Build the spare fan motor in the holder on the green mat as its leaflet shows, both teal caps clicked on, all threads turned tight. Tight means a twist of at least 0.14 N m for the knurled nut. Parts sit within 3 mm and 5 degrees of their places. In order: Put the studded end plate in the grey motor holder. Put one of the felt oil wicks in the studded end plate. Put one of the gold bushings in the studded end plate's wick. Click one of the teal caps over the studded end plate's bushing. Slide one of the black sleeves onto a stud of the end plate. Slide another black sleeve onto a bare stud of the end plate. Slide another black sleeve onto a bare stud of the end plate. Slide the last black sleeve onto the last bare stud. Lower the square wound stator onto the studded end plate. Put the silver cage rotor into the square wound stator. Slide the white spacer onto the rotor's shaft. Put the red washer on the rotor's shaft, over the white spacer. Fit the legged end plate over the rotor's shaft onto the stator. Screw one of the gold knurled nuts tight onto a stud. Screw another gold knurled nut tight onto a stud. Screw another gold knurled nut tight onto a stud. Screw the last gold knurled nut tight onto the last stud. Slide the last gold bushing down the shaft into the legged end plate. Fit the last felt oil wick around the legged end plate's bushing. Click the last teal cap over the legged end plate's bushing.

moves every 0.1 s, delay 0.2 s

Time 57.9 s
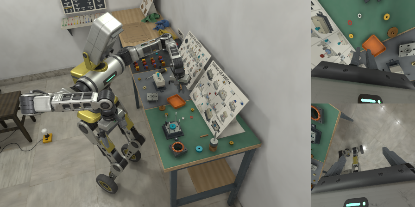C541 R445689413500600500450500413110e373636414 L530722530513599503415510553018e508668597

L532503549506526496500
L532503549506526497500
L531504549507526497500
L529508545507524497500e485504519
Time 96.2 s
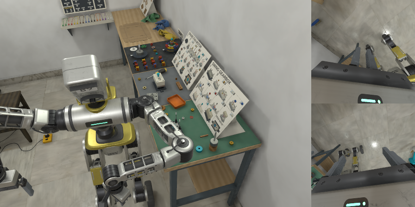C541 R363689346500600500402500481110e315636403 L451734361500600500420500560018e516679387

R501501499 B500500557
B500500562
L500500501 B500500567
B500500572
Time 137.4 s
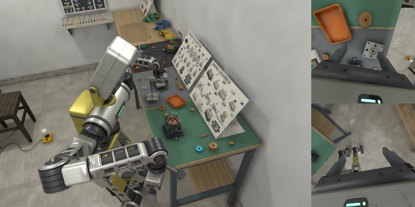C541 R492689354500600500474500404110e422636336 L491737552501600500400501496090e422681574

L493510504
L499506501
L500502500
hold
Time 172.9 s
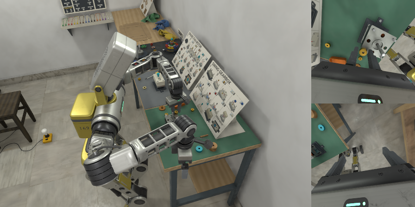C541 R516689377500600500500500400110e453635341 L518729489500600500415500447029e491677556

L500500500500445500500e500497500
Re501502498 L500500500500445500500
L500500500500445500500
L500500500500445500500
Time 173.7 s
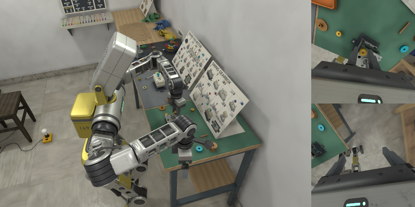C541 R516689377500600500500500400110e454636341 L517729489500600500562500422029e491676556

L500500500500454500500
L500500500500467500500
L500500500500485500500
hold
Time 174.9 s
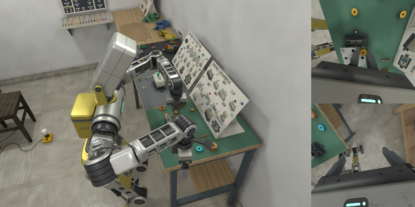C541 R516689377500600500500500400110e454636341 L518729489500600500600500501020e491676556

L500500500500546500500e500499500
L500500500500552500500
L500500500500554500500
L500501500500555500500
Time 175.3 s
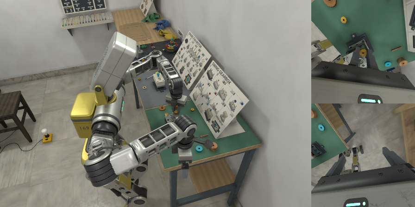C541 R516689377500600500500500400110e454636341 L518729489500600500585500448020e491676556

L500501500500555500500
L500501500500555500500e500500500
L500501500500555500500
L500501500500555500500
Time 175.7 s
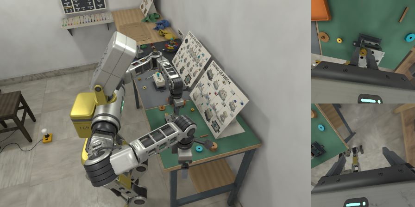C541 R516689377500600500500500400110e454636341 L518729489500600500519500402020e491677556

L500501500500555500500
L500501500500555500500
L500501500500555500500e500499500
L500501500500555500500
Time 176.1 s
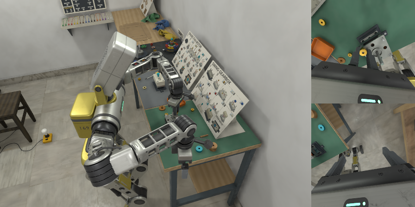C541 R516689377500600500500500400110e454636341 L518729489500600500439500421020e491678556

L500501500500555500500
L500501500500555500500
L500501500500555500500
L500501500500555500500
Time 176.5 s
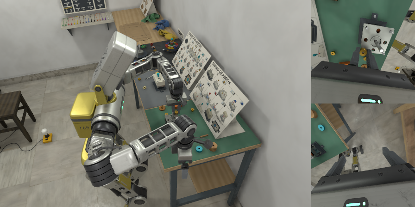C541 R516689377500600500500500400110e454635341 L518729489500600500400500492020e491678556

L500501500500555500500e499498501
L500501500500555500500
L500501500500555500500
L500501500500555500500
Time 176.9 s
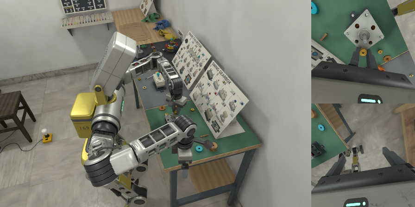C541 R516689377500600500500500400110e454636341 L518729489500600500428500569020e491678556

L500501500500555500500
L500501500500555500500
L500501500500555500500e500498499
L500501500500554500500
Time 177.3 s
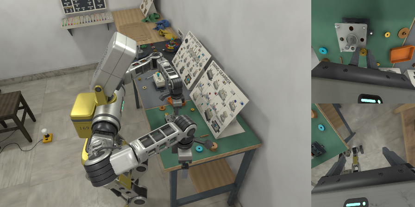C541 R516689377500600500500500400110e454636341 L518729489500600500503500600020e491679556

L500501500500549500500
L500501500500541500500
L500501500500524500500
L500501500500508500500
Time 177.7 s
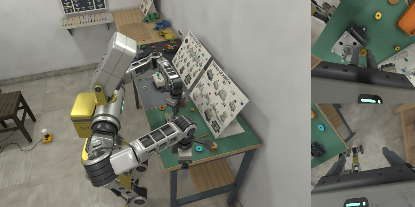C541 R516689377500600500500500400110e454636341 L518729489500600500572500569020e491679556

hold
hold
L500501500500500500510
L500501500500500500508
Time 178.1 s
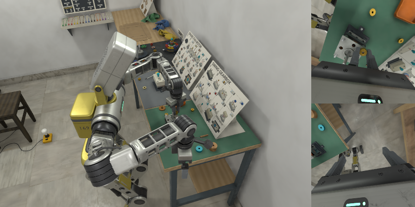C541 R516689377500600500500500400110e454636341 L518729489500600500581500558020e491679556

hold
hold
L500500500500490500500
L500500500500473500500
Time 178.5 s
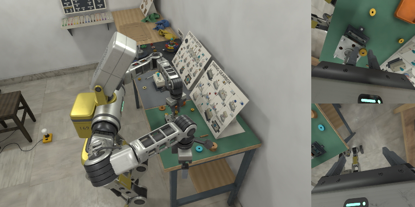C541 R516689377500600500500500400110e454636341 L518730489500600500581500558028e491679556

L500500500500459500500
L500500500500451500500
L500499500500447500500e499496500
L500499500500445500500
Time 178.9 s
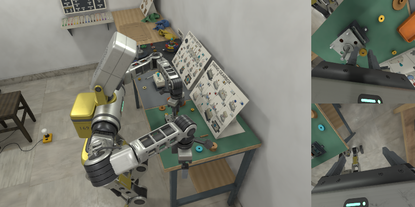C541 R516689377500600500500500400110e454636341 L517730489500600500547500588028e491679556

L500500500500445500500
L500500500500445500500
L500500500500445500500
L500500500499445500500
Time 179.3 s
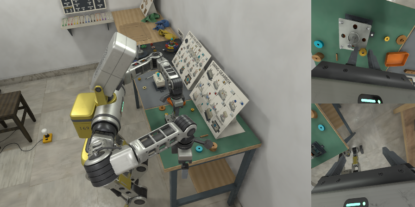C541 R516689377500600500500500400110e454636341 L517730489500600500466500594028e491678556

L500501500499445500500e499498501
L500501500500445500500
L500500500500445500500
L500500500500445500500
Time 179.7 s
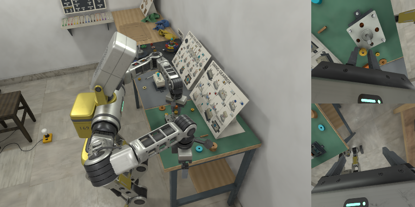C541 R516689377500600500500500400110e454636341 L518730489500600500407500537028e491678556

L500500500500445500500e500498500
L500500500500445500500
L500500500500446500500
L500500500500446500500
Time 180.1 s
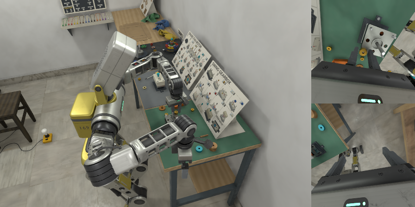C541 R516689377500600500500500400110e454635341 L518730489500600500410500456028e491678556

L500500500500445500500e500496499
L500500500500445500500
L500499500500445500500
L500499500500445500500
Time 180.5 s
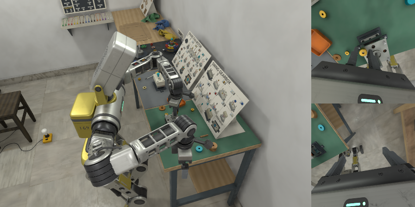C541 R516689377500600500500500400110e454636341 L518730489500600500473500404028e491677556

L500500500500445500500
L500501500500445500500
L500501500500445500500e500498500
L500500500500445500500
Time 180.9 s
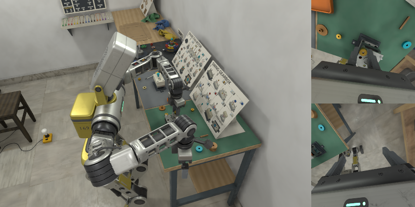C541 R516689377500600500500500400110e454636341 L518730489500600500553500415028e491677556

L500499500500448500500
L500500500500454500500
L500500500500467500500
L500500500500485501500
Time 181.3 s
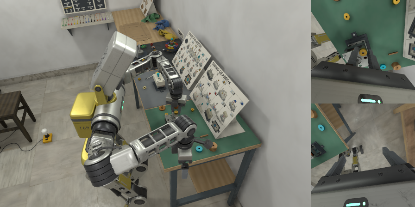C541 R516689377500600500500500400110e454636341 L518730489501600500598499480028e491677557

hold
L500500500500500500500
hold
hold
